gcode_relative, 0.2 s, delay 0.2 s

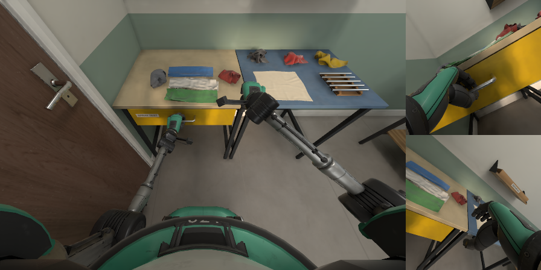R 545 -162 917, 42 -7 -91, 89 -15 42, 62, tips 14 8 124, 21 85 125, 4 86 126, -12 86 122, -28 88 109. L 616 112 699, 63 -18 -76, -77 0 -64, 2, tips 16 -40 122, 21 -58 124, 5 -57 124, -13 -56 122, -27 -59 110. Base. Head 0 50. Camera 124 0 1298, 55 0 -83, 0 -100 0

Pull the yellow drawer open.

T2 G91 G1 X-14.3 Y0.5 Z0.6 A-0.3 B2.1 C-0.1 S0.0
T2 M100 (index) -0.5 -0.2 -1.2
T2 M100 (middle) 0.6 1.8 -1.5
T2 M100 (ring) 0.9 2.6 -1.6
